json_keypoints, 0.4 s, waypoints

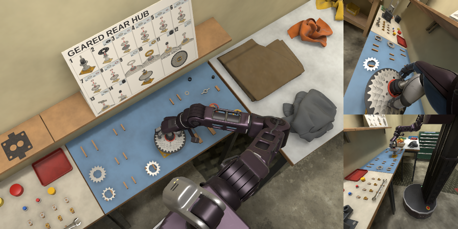R 391 -206 925, 2 -1 -100, 67 74 1, 62, tips 12 2 105, 20 77 106, 6 77 106, -8 34 55, -18 33 50. Base. Camera 14 114 2256, 30 -26 -92, -67 -74 -1
{"arm": {"points": [388.3, -205.1, 1044.7, 363.1, -236.6, 924.5, 418.1, -176.1, 925.0], "thumb": [12.5, 2.5, 104.8], "index": [20.2, 76.9, 105.6], "middle": [5.5, 76.7, 105.5], "ring": [-8.3, 33.6, 55.3], "little": [-18.1, 33.2, 50.0]}, "base": [0.0, 0.0, 0.000]}

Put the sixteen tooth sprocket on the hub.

{"arm": {"points": [384.0, -185.9, 1066.8, 353.5, -223.3, 946.5, 419.3, -150.8, 947.1], "thumb": [12.5, -6.6, 104.6], "index": [20.1, 84.1, 105.1], "middle": [5.5, 84.3, 105.2], "little": [-17.9, 33.2, 50.1]}, "base": [0.5, 0.8, 0.000]}
